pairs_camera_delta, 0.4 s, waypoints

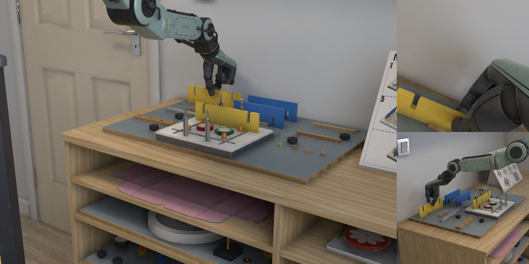R 54 -138 1814, -9 88 46, 70 -27 66, 0, tips 20 44 148, 22 65 150, 8 53 86, -13 49 76. Base. Camera 495, 0 -95 -31

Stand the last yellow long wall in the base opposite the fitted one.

position x=-1 y=-26 z=-13 rotation rx=+0.1 ry=+0.0 rz=+0.0 thumb thumb_x=+2 thumb_y=+12 thumb_z=-4 index index_x=+2 index_y=-12 index_z=-4 middle middle_x=+0 middle_y=+0 middle_z=-6 ring ring_x=+0 ring_y=+1 ring_z=-5 | base forward=+0 left=+0 turn_left=+0.0
